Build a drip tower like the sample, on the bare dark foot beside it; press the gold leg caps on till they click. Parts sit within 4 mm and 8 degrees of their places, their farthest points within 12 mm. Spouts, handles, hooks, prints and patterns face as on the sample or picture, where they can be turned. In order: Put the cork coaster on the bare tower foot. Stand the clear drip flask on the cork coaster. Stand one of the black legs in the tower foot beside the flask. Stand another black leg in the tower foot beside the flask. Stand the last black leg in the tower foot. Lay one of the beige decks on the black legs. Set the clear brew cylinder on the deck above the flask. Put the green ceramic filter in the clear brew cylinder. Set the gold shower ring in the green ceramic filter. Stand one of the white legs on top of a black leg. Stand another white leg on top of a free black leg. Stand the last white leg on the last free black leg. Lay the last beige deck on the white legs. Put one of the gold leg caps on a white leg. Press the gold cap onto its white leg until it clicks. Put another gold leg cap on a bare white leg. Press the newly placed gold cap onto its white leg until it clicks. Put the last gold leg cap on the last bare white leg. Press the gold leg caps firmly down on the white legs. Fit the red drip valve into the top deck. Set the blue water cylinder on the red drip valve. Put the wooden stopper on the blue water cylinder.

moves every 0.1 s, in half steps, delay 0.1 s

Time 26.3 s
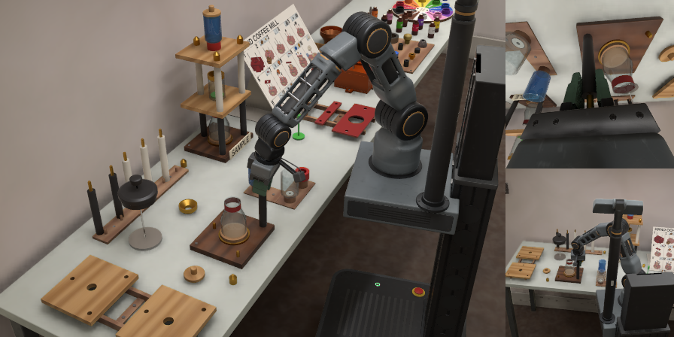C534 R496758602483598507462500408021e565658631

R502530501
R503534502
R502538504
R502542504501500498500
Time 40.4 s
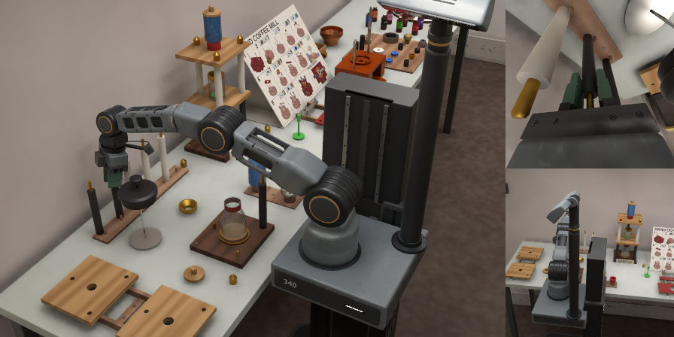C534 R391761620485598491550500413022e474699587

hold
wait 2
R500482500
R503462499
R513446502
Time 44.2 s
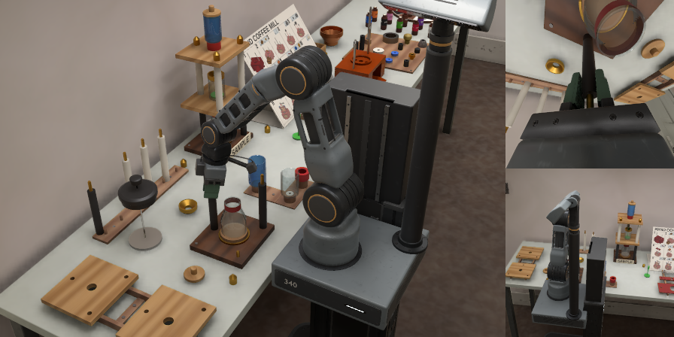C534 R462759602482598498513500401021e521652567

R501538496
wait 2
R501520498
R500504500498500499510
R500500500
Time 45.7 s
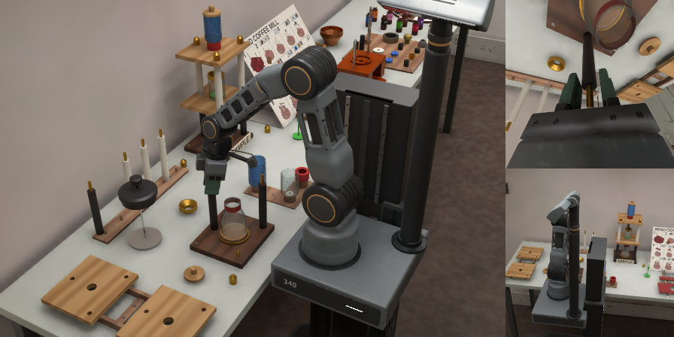C534 R463753602483598497513500401031e524651565

R509426501501492498500
R504434501505484496500
R484444499508476496500
R463456497509470494500
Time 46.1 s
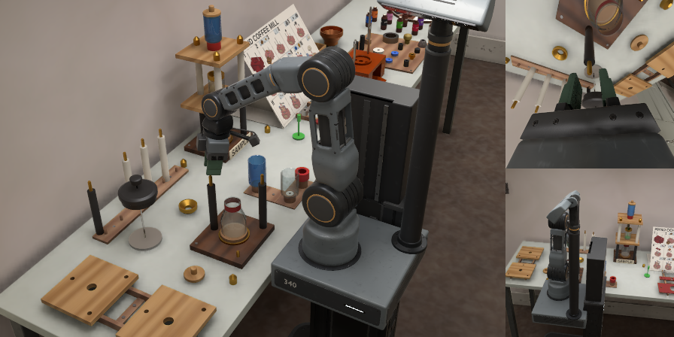C534 R464737602484599499521502402031e533649559

R448470494509468494500
R443478495509466494507
R441482494509466494500
R440486493509468494500
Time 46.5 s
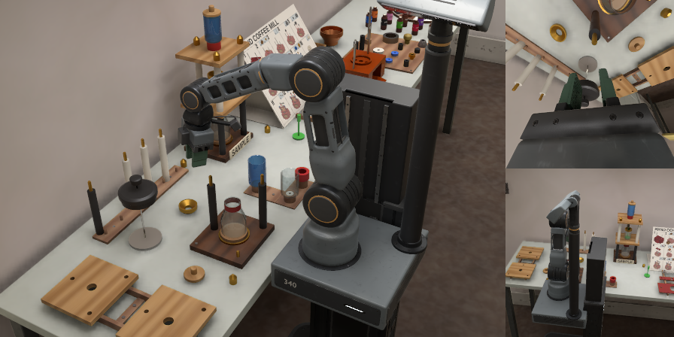C534 R453730601489599502546507411031e528650561

R438490494509468494500
R438492494511466495500
R437494493511466495500
R437494493511466495500
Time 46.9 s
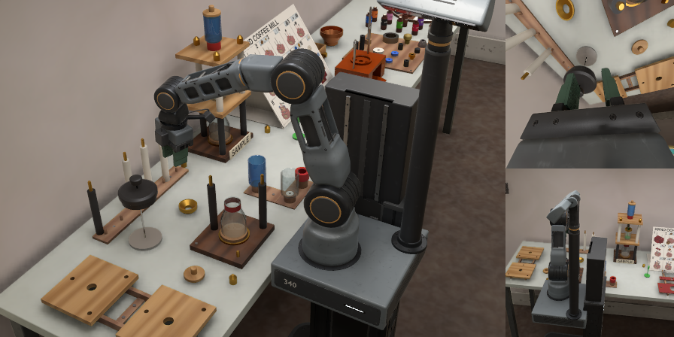C534 R439728600493599508567511427038e518652564

R436496495509468494500
R436498495509468494500
R434500494511466495500
R435500492511466495500
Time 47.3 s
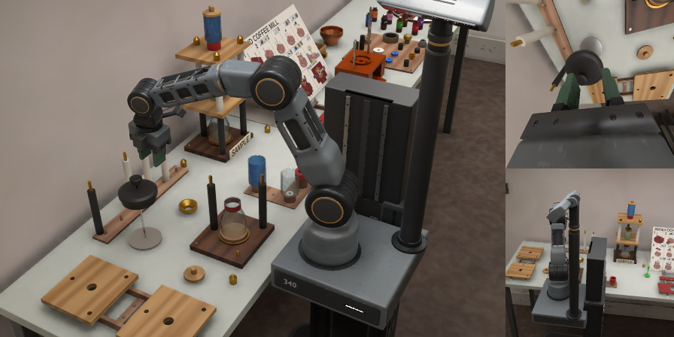C534 R425727599495599513584511447038e507657566

R435502492511466495500
R434504494511468495500
R433506495511468495500
R432510493511468495500
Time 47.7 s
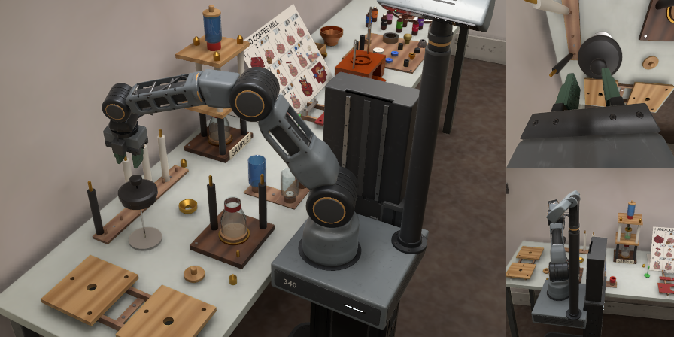C534 R410728597495598520595510471038e495664566

R434512494509466494500
R434514494509466494500
R433520495511468495500
R435526497511468495500
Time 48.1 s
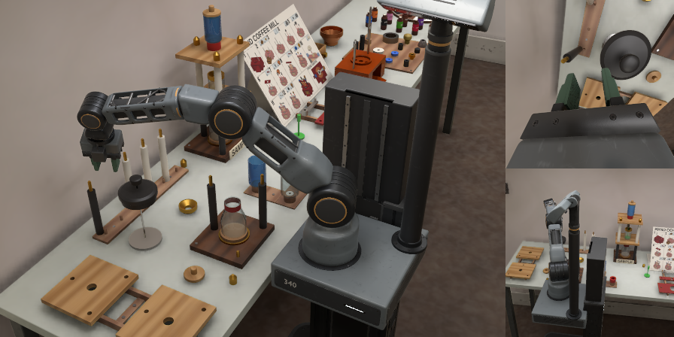C534 R395731596495596526600506497038e482675566

R442536499511466495500
R452540503511470495500
R468534507508478496500
R486526507504484498500
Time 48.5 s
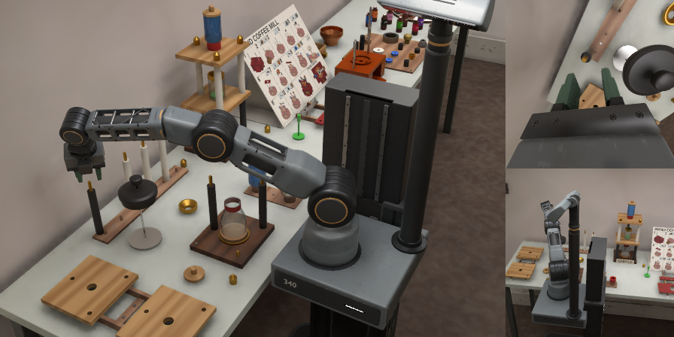C534 R383739596492594532598501521038e471690566

R495514504
R499502502502498501500
R500500500
hold
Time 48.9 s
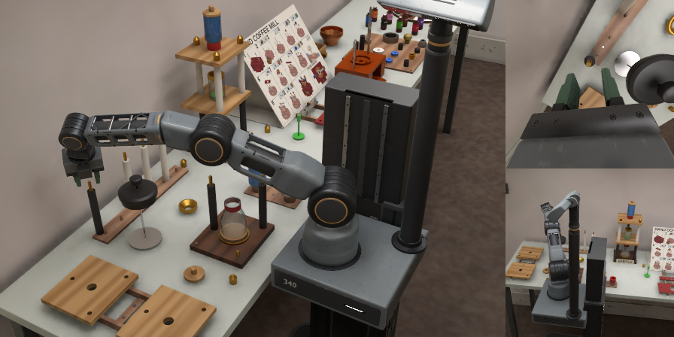C534 R382741597491594533596500526038e470693566

R500502500
R498516506
R497532512
R494550520
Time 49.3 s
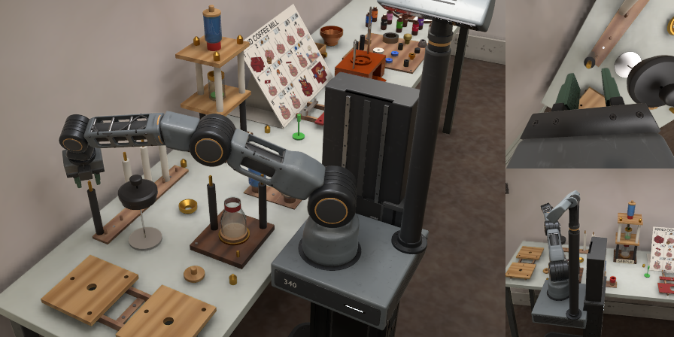C534 R382744598491594533596500526038e470693566

R491564523
R493564522
R495552518
R498536513
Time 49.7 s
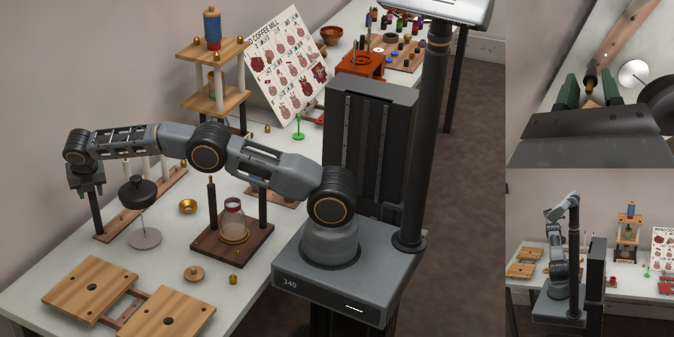C534 R380757603491594533597500526038e467699569

R497522508
R499510504
hold
hold
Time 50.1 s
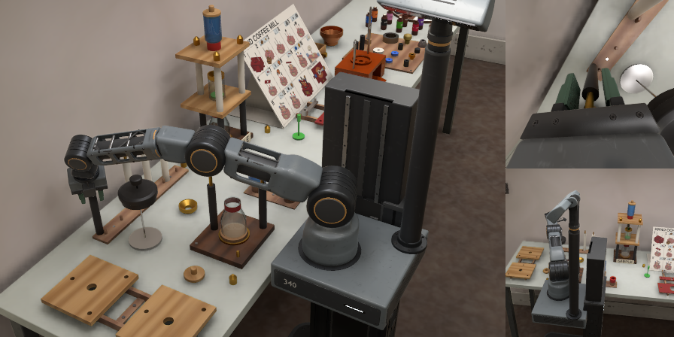C534 R380761604491594533597500526038e466703570

R500500500500500500462
hold
hold
hold
hold
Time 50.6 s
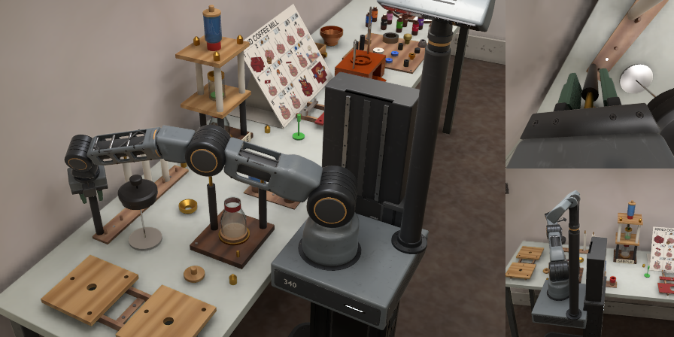C534 R380761604491594533597500526028e466703570

hold
hold
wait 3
R501484498
R499466497
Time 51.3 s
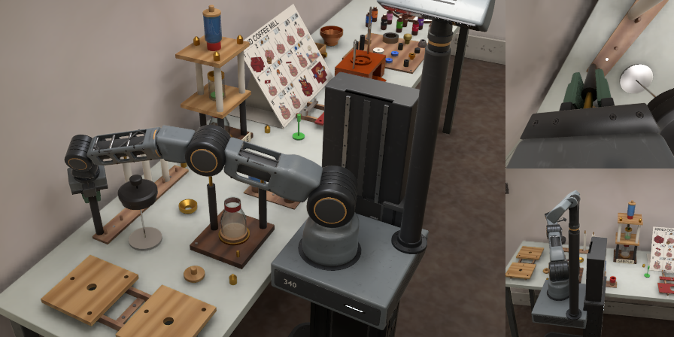C534 R380761604491594533597500526021e466703570

R499452487
R501448474500502500500
R512448447502508501500
R526454426500516500500
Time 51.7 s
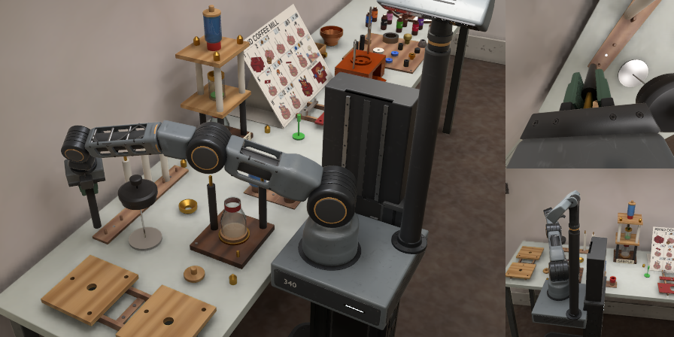C534 R380752601491594533597500526021e467700568

R547464421500526500500
R565474426500532500500
R580482436498534499500
R587488443498534499500
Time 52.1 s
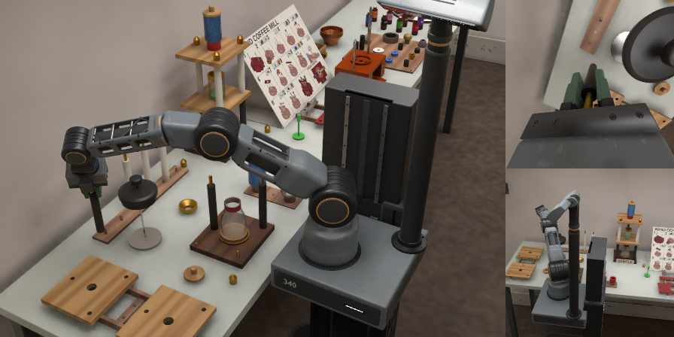C534 R389744585496594535600501508021e475684560

R592494454498534499500
R598498460498536499500
R600502467499536497500
R601504472499536497500
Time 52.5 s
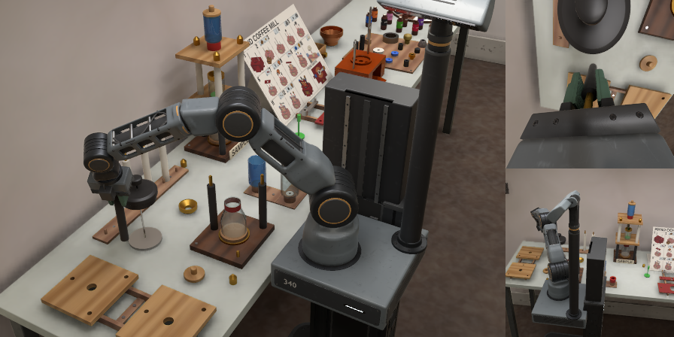C534 R409742574505594534598501482021e487669555

R604506479498536499500
R607506486500534500500
R606508490501534498500
R604510493499536497500
